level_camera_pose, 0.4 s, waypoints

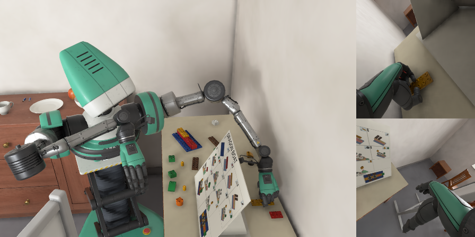R -153 726 839, 0 100 0, 42 0 -91, 96, tips 15 -12 123, 21 106 124, 4 106 125, -13 107 122, -28 104 102. L 343 978 955, 5 100 1, -3 -1 100, 9, tips 17 -29 106, 18 -61 107, 6 -44 66, -10 -41 59, -21 -41 53. Base. Camera 1700, -1 50 87, 100 2 0
R462681460500600500542500409096t500500500i500500500m500500500r500500500l500500500 L586744489505600501497499600009t500500500i500500500m500500500r500500500l500500500 B500500500

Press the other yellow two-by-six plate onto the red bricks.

L586736495504600501495499600008t500500499i500502499m500501500r500499499l500500501
